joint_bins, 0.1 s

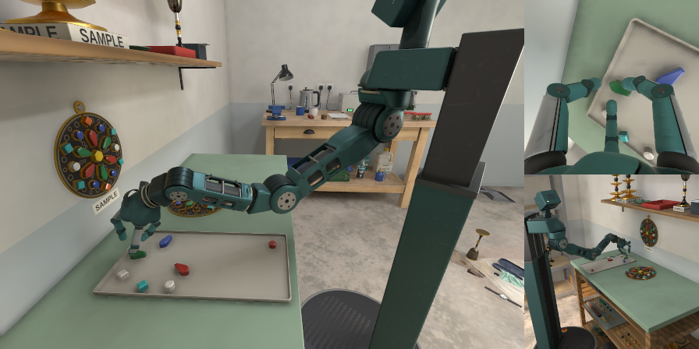R joints -63 52 61 -30 -55 -150, 460 581 57, 34 25 -91, -73 -53 -42, 38, tips 0 -28 152, 23 14 152, -24 14 153. Torso joints 511. Base. Camera -153 714 478, 63 -66 -40, -72 -69 0

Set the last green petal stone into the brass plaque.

128 128 127 127 129 130 66 128 128 128 128 128 128 128 128 128 128 128 128 128
